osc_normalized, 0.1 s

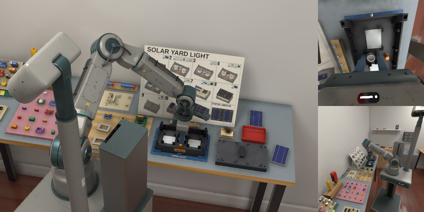R -142 -453 23, 0 0 -100, -31 95 0, 32. Base. Camera -643 791 1453, 32 -65 -69, -88 -47 3

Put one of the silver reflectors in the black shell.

[0.000, 0.000, 0.028, 0.000, 0.000, 0.000, 0.30, 0.000, 0.000, 0.000]
